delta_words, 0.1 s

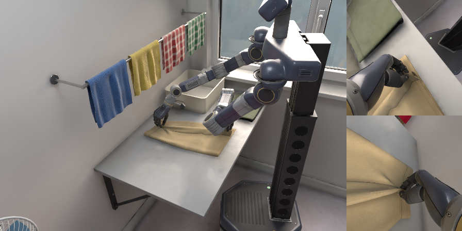R -141 1018 1414, -11 99 13, -77 0 -64, 2, tips 17 40 123, 21 57 126, 4 57 125, -13 53 122, -27 54 109. L 258 1016 1326, -25 87 -43, -43 -50 -75, 0, tips 17 -45 122, 22 -59 126, 4 -56 124, -12 -55 121, -27 -57 109. Base. Camera 1808, -4 56 83, 100 7 0

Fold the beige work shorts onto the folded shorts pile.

R right 1 away 1 open 10t498492501i500502499m500504500r501508499l499508500 L right 1 up 2 away 1 open 11t498513502i498499500m500495501r500494500l500494500 B500500500
